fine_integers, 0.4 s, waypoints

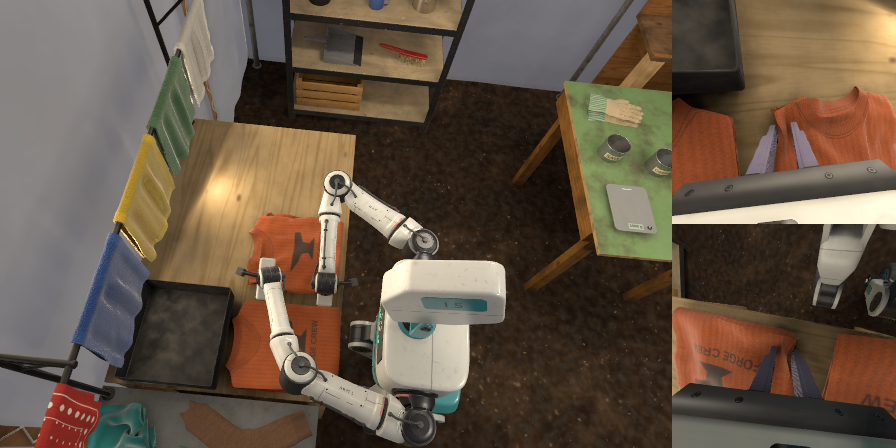R 312 -182 818, 2 -29 -96, -5 96 -29, 26. L 537 -173 821, 25 -27 -93, 5 -96 29, 26. Base. Camera 296 331 2304, 1 -46 -89, -99 -12 6
31247,-18194,81846,-827,30999,-4537,2599,53717,-17345,82054,28351,1260,3523,2589,0,0,0

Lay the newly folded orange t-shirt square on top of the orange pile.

31364,-18964,81523,-719,30636,-6676,1646,53877,-18086,81652,26975,1406,3451,1653,-7,7,3
